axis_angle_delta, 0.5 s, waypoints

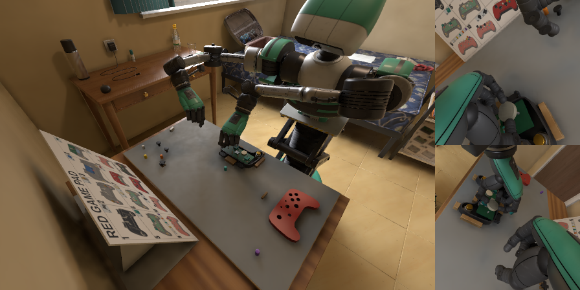R 501 -289 115, 0 0 -100, 18 98 0, 13, tips 15 27 124, 15 67 126, 7 44 74, -10 40 66, -22 39 60. L 468 -148 55, 0 1 -100, -100 -3 0, 15, tips 17 -26 106, 17 -67 108, 6 -43 69, -10 -41 61, -21 -40 56. Base. Camera 913 213 564, -54 -52 -67, -68 73 -2

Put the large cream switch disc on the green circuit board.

right position: 0.0 0.0 0.0; rotation: 0.12 -0.99 -0.12 0.2; gripper: 1.3; thumb: 0.0 0.0 0.0; index: 0.0 0.0 0.0; middle: 0.0 0.0 0.0; ring: 0.0 0.0 0.0; little: 0.1 0.0 -0.1
left position: 0.1 -0.4 -1.6; rotation: -0.39 -0.06 -0.92 2.2; gripper: 1.2; thumb: 0.0 0.0 0.0; index: 0.0 0.3 -0.1; middle: 0.0 0.0 0.0; ring: 0.0 0.0 0.0; little: 0.0 0.0 0.0
base: 0.0 0.0 0.0
